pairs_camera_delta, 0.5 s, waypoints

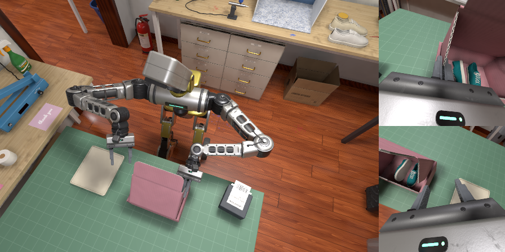R -298 154 917, -6 96 28, -94 4 -34, 62. L -26 305 933, -30 95 -9, -95 -28 14, 2. Base. Camera 1917, 0 -48 -88

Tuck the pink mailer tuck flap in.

R: position x=+6 y=+5 z=-90 rotation rx=+16.4 ry=-20.4 rz=-13.2 grip=+4 | L: position x=+0 y=+1 z=+1 rotation rx=+0.2 ry=+0.0 rz=-0.1 grip=-2 | base forward=+0 left=+0 turn_left=+0.0
